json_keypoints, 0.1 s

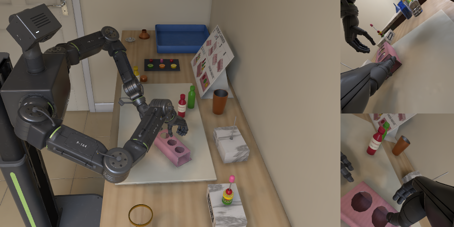R 569 -25 119, -5 -4 -100, 85 53 -6, 26, tips 13 20 105, 17 58 105, 4 58 105, -11 59 102, -23 61 92. L 451 122 34, 12 -8 -99, -55 82 -14, 7, tips 46 -87 62, 22 -110 91, 5 -104 104, -15 -122 82, -33 -103 71. Base. Camera 428 -1021 1009, 9 78 -61, 100 -9 3
{"right": {"points": [574.5, -20.3, 239.1, 549.3, -36.7, 120.7, 587.9, -12.6, 118.0], "thumb": [12.5, 20.1, 104.5], "index": [17.3, 58.4, 105.5], "middle": [3.7, 58.3, 105.0], "ring": [-10.5, 58.8, 101.9], "little": [-22.7, 61.0, 91.8]}, "left": {"points": [436.7, 131.6, 152.3, 443.9, 132.5, 31.8, 458.7, 110.5, 35.5], "thumb": [46.5, -87.4, 62.4], "index": [21.6, -109.8, 91.2], "middle": [5.0, -103.8, 104.5], "ring": [-15.0, -121.5, 81.8], "little": [-33.1, -102.9, 71.3]}, "base": [0.0, 0.0, 0.000]}

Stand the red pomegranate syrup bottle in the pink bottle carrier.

{"right": {"points": [574.5, -21.4, 241.1, 548.9, -37.6, 122.8, 587.6, -13.4, 119.9], "thumb": [12.7, 20.0, 104.4], "index": [17.2, 58.7, 105.1], "middle": [3.7, 59.1, 104.8], "little": [-22.7, 61.1, 91.8]}, "left": {"points": [430.9, 138.6, 199.9, 432.3, 147.3, 78.4, 455.8, 112.4, 83.5], "thumb": [46.4, -87.5, 62.4], "index": [22.6, -118.9, 83.0], "middle": [4.0, -127.0, 87.4], "ring": [-15.0, -121.4, 81.9]}, "base": [0.0, -0.2, 0.000]}
